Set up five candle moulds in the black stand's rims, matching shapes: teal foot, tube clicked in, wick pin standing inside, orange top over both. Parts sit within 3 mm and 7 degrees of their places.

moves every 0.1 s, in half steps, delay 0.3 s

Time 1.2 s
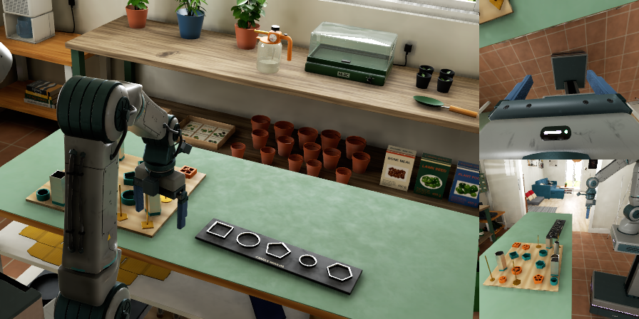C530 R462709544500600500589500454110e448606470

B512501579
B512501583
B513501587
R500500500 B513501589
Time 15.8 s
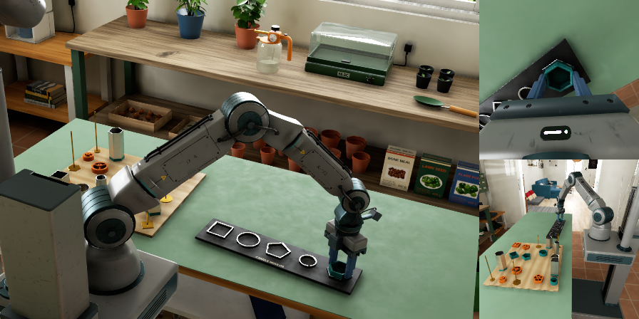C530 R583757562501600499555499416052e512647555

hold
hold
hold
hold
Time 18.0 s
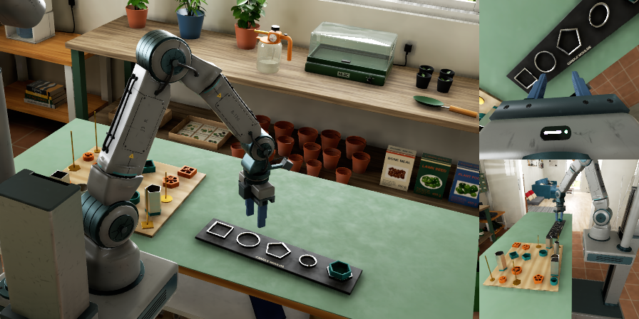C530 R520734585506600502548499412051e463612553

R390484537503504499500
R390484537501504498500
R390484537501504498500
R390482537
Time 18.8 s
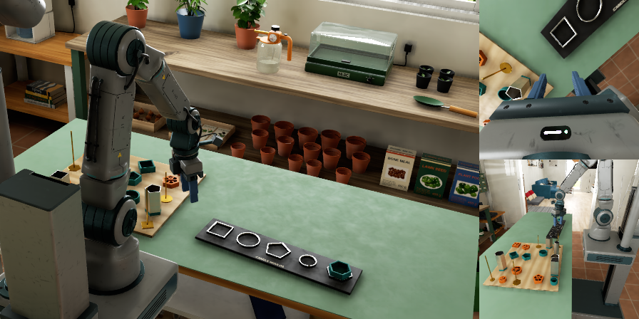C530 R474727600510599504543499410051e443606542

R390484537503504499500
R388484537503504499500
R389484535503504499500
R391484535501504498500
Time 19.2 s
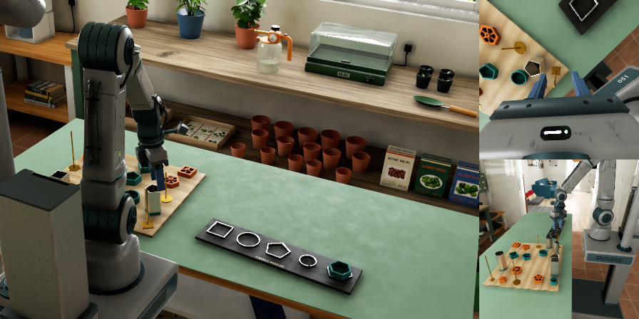C530 R451724607512599505541499409051e439606540

R391484535501504498500
R388486537501504498500
R388486537503504499500
R389488535503504499500
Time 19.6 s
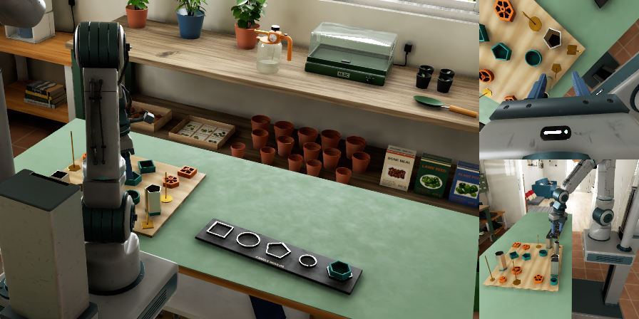C530 R429721614514599505538499407051e435606545

R389492535501504498500
R389498535501504498500
R389506535501504498500
R390514533503504499500
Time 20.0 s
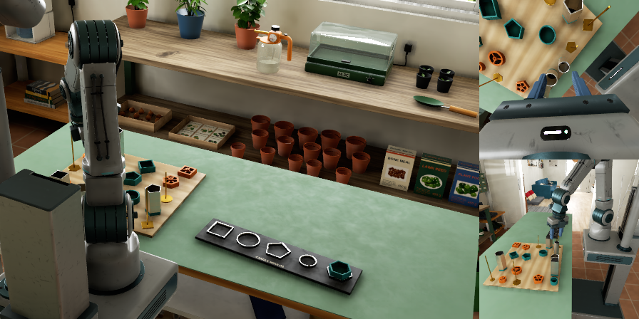C530 R406718621516599506535500406051e429609555

R391530534503504499500
R399546530503504499500
R414564526501502498500
R432578520501502498500
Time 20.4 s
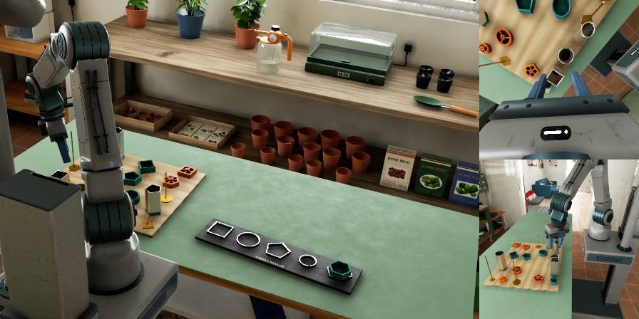C530 R383721628518598506532500405051e419615568

R455592516
R472594510
R488576504
R497550501
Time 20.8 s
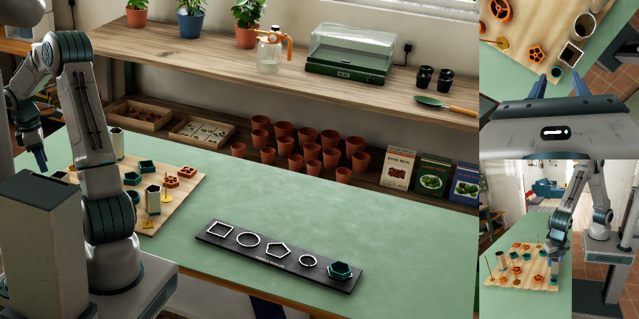C530 R368736632519598506530500405051e407626580

R503524499
hold
R501500498
R500500500
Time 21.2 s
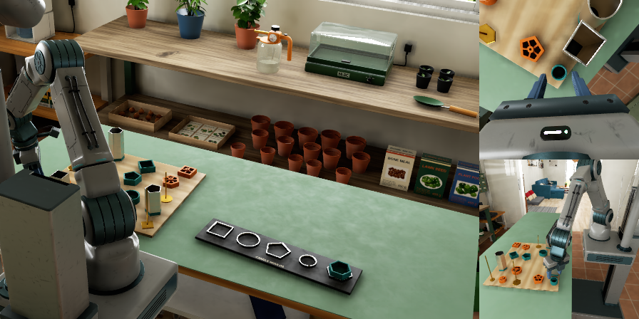C530 R366748633519598506530500405051e403632585

R500502500
R500512500
R502524501503500499500
R501534503
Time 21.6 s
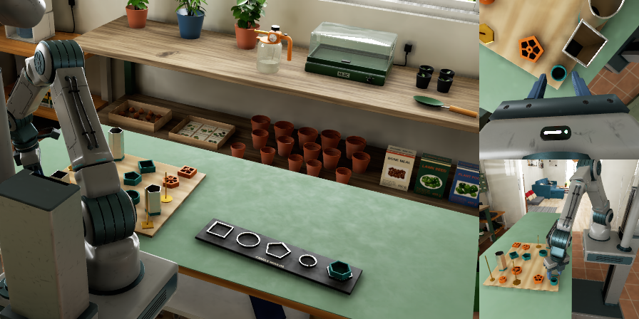C530 R366748633519598506530500405051e402632585

R500536500
R502528501
R502522501
R500512500
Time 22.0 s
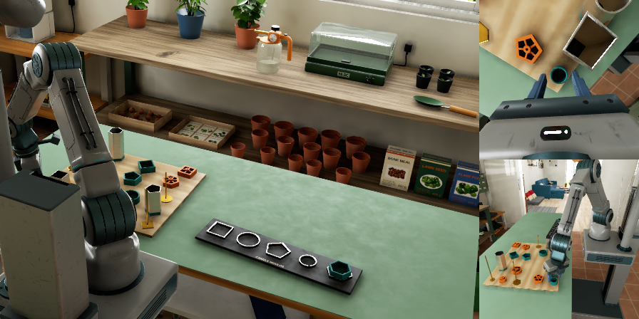C530 R366754633519598507530501405051e400634586

R498504499500500500460e506502507
R500498500500500500460e507500505
R502498501499500502461
hold
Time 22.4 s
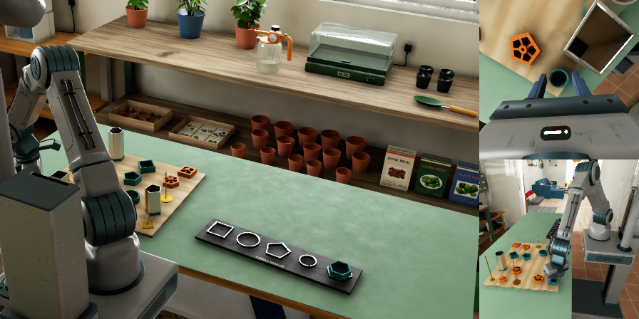C530 R366757633520598507530501405039e399636588

hold
hold
hold
hold
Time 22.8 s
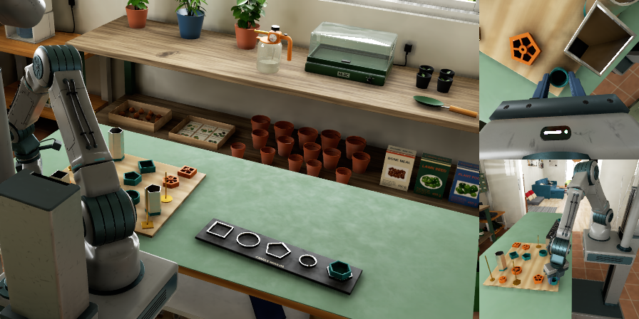C530 R367757633519598507530501405037e400636588

R500480500
R500456500
R500424500
R503404499
R510392497
R522392494501500498500
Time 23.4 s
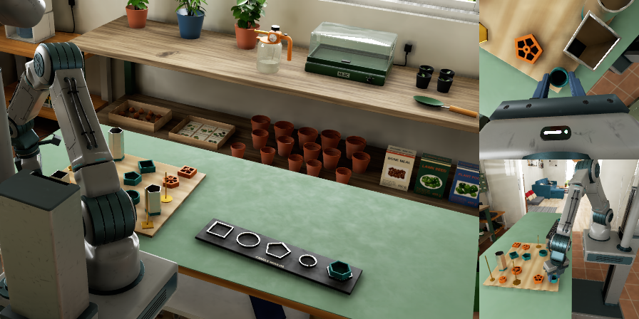C530 R367749633519598507531501405037e403632585

R546402486
R570420481
R594442476
R606462472
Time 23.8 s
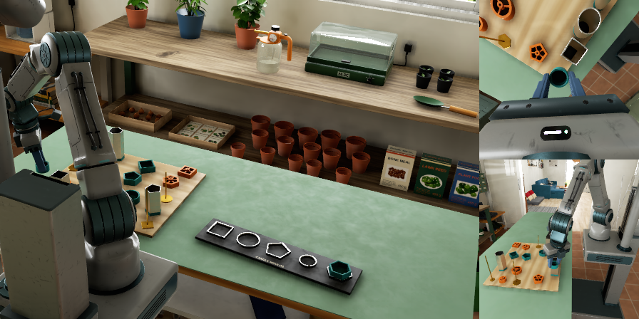C530 R371728632519598508531502405037e411621575

R613478470
R614490469
R616498469498500499500
R617502468
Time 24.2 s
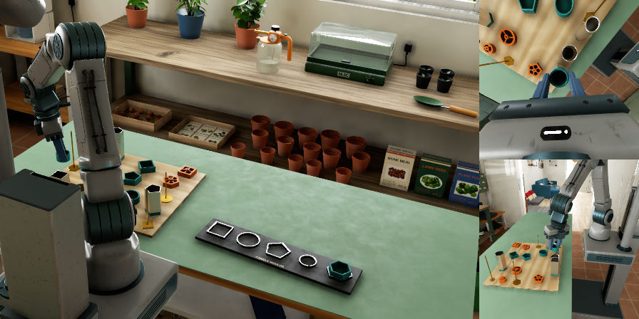C530 R392719627519598508531502405037e423612562

R615504467
R615504467
R615504467
R615502467
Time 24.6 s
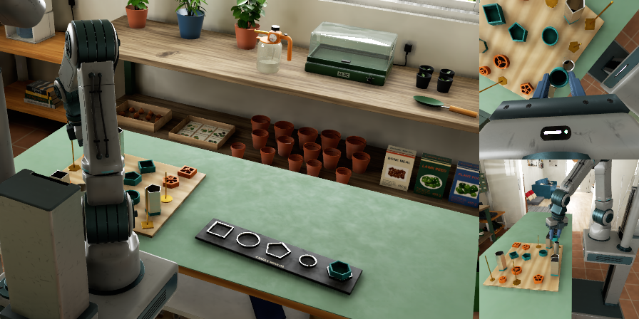C530 R415719620519598507531501405037e431608551

R613502466
R613504466
R616504465
R616504465
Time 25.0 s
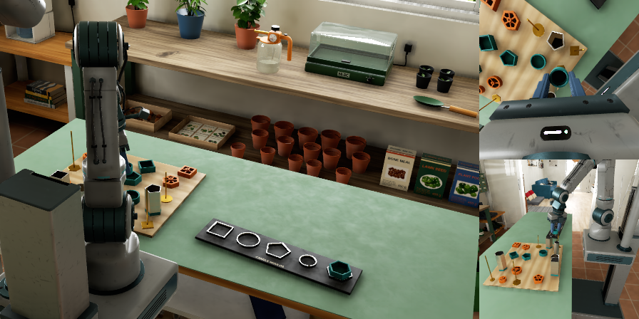C530 R439720614519598507531501405037e436606542

R614504464
R613504466
R613502466
R614504464
